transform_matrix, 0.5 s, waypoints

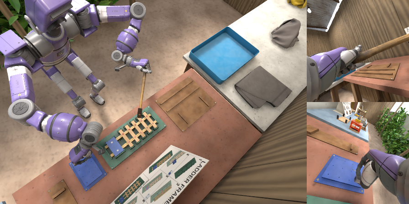R 634 -331 852, 14 -5 -99, -35 -94 0, 0, tips 18 40 107, 20 51 108, 6 44 68, -10 41 61. L 567 243 885, 78 11 -62, -51 -47 -72, 0, tips 63 -96 79, 22 -37 62, 5 -41 52, -12 -41 47. Base. Camera 904 -242 1770, -22 37 -90, 76 64 8
right matrix: 0.927 -0.349 0.135 0.634 -0.345 -0.937 -0.050 -0.331 0.144 0.000 -0.990 0.852; gripper: 0.000; thumb: 0.018 0.040 0.107; index: 0.020 0.051 0.108; middle: 0.006 0.044 0.068; ring: -0.010 0.041 0.061
left matrix: 0.366 -0.507 0.780 0.567 -0.876 -0.470 0.106 0.243 0.314 -0.722 -0.616 0.885; gripper: 0.000; thumb: 0.063 -0.096 0.079; index: 0.022 -0.037 0.062; middle: 0.005 -0.041 0.052; ring: -0.012 -0.041 0.047
base: 0.000 0.000 0.000

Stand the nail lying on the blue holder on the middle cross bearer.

right matrix: 0.938 -0.320 0.135 0.634 -0.317 -0.947 -0.047 -0.329 0.143 0.001 -0.990 0.857; thumb: 0.017 0.042 0.106; index: 0.020 0.048 0.107
left matrix: 0.370 -0.526 0.766 0.566 -0.868 -0.490 0.083 0.242 0.332 -0.695 -0.638 0.886; thumb: 0.064 -0.095 0.079; index: 0.022 -0.039 0.058; middle: 0.005 -0.045 0.052; ring: -0.013 -0.041 0.047
